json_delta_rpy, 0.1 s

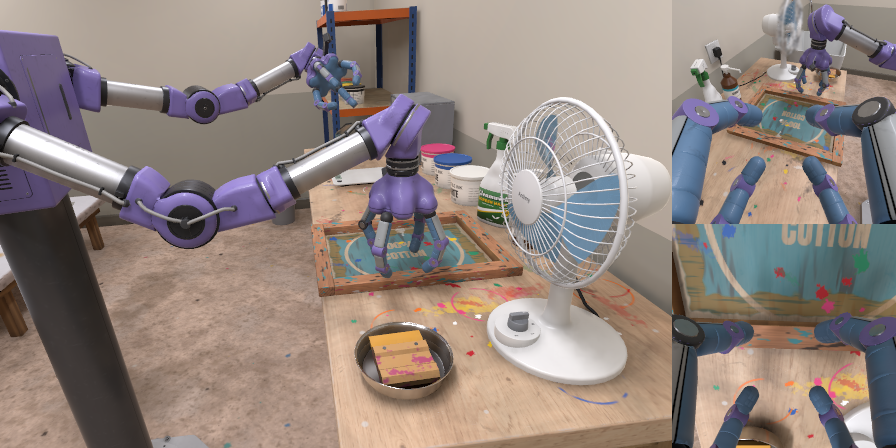R 732 -328 76, 1 2 -100, 59 -81 -2, 93, tips 0 -56 179, 56 0 179, 0 56 179, -57 0 179. L 793 200 344, 13 -93 -34, -66 -33 67, 70, tips 0 45 179, 45 0 179, 0 -45 179, -45 0 179. Camera 409 -1011 485, 25 88 -40, 95 -29 -6

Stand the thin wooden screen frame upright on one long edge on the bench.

{"right": {"position": {"x": 1.2, "y": 3.0, "z": -0.3}, "rotation": {"roll": 0.3, "pitch": -0.4, "yaw": -0.6}}}
